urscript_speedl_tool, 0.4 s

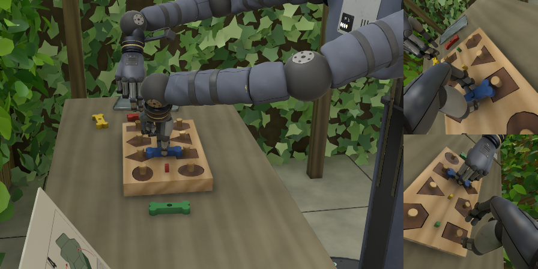R -168 489 1316, 0 100 0, 3 0 -100, 29, tips 14 25 124, 23 69 125, 6 69 125, -10 41 66, -22 39 59. L -89 541 1146, 0 100 5, 14 5 -99, 15, tips 15 -31 124, 23 -61 125, 7 -61 125, -10 -43 56, -22 -42 51. Base. Camera 594, 0 40 92, 100 -1 0

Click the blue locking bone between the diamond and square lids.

speedl(in_tool([0.000, 0.000, 0.000, 0.00, 0.00, 0.00]), a=5) # right
rq_move(178) # right
set_thumb([0.000, 0.000, 0.000]) # right
set_index([0.000, 0.000, 0.000]) # right
set_middle([0.000, 0.000, 0.000]) # right
set_ring([0.000, 0.000, 0.000]) # right
set_little([0.000, 0.000, 0.000]) # right
speedl(in_tool([-0.001, 0.000, 0.023, 0.00, 0.00, 0.00]), a=5) # left
rq_move(254) # left
set_thumb([0.000, 0.000, 0.000]) # left
set_index([0.000, 0.000, 0.000]) # left
set_middle([0.000, 0.000, 0.000]) # left
set_ring([0.000, 0.000, 0.000]) # left
set_little([0.000, 0.000, 0.000]) # left
set_base([0.000, 0.000, 0.000])
